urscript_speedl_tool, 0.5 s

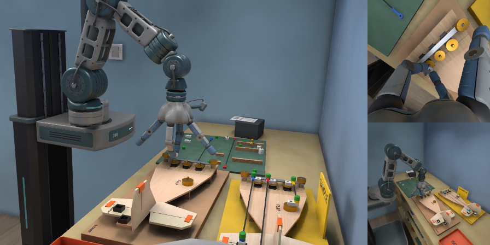R -15 355 1081, 0 100 0, -29 0 -96, 11, tips 0 -14 158, 121 0 141, 0 15 158, -120 0 142. Base. Camera 1254, 1 24 97, 100 -4 0

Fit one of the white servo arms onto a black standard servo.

speedl(in_tool([-0.001, 0.001, 0.013, 0.00, 0.00, 0.00]), a=5)
rq_move(255)
set_thumb([0.000, 0.000, 0.000])
set_index([0.000, 0.000, 0.000])
set_middle([0.000, 0.000, 0.000])
set_ring([0.000, 0.000, 0.000])
set_base([0.000, 0.000, 0.000])
